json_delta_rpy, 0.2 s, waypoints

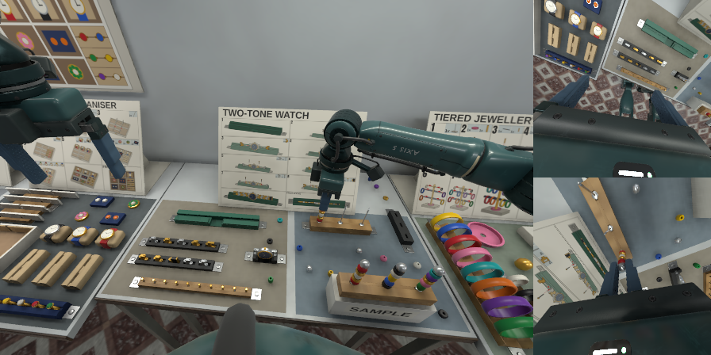R 462 -199 99, 0 0 -100, -92 39 0, 14. L 403 259 289, 1 0 -100, 0 -100 0, 110. Base. Camera 114 -10 493, 76 -9 -64, -11 -99 0

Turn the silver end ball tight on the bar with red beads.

{"right": {"position": {"x": 0.0, "y": 0.3, "z": 0.2}, "grip": 0.00}, "left": {"position": {"x": 0.0, "y": 0.0, "z": -0.1}}, "base": {"forward": -0.2, "left": 0.1, "turn_left": 0.0}}
